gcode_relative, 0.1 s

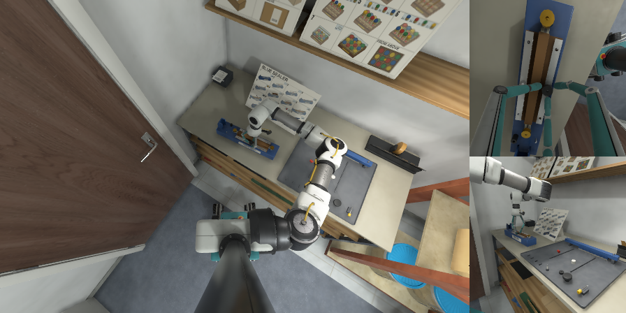R 531 -121 84, 0 3 -100, -68 73 2, 31, tips 0 -22 199, 19 11 200, -19 11 200. Base. Camera 44 -9 1104, 36 -1 -93, -3 -100 0

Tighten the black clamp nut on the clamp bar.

G91 G1 X0.2 Y0.0 Z0.4 A0.0 B0.0 C12.0 S31.8
